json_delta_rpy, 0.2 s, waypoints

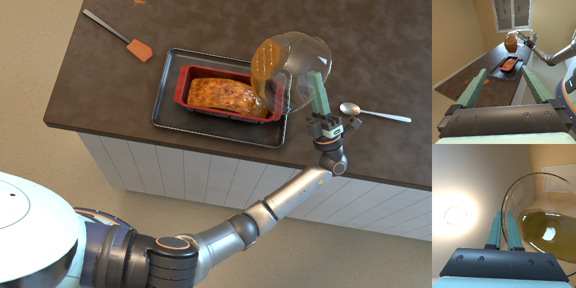R 503 -470 1194, 58 44 69, 49 48 -72, 10. L 348 201 1234, 44 -88 -16, -90 -44 -3, 80. Camera -8 -280 1995, 37 0 -93, 16 -99 6

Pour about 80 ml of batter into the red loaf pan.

{"right": {"position": {"x": -0.8, "y": -8.6, "z": -1.7}, "rotation": {"roll": 4.1, "pitch": -0.8, "yaw": -0.5}, "grip": 0.00}, "left": {"position": {"x": -0.7, "y": 0.4, "z": 0.3}, "rotation": {"roll": 0.0, "pitch": -0.1, "yaw": 0.0}}}
